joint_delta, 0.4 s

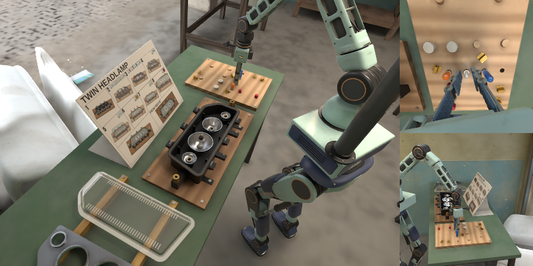R joints -7 42 0 100 0 37 -39, 535 62 31, 0 -1 -100, 73 -68 1, 29. Torso joints 391. Base. Camera -259 779 765, 56 -37 -74, -49 -87 6

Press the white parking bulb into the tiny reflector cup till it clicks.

R505501503502504496499471 B500500500
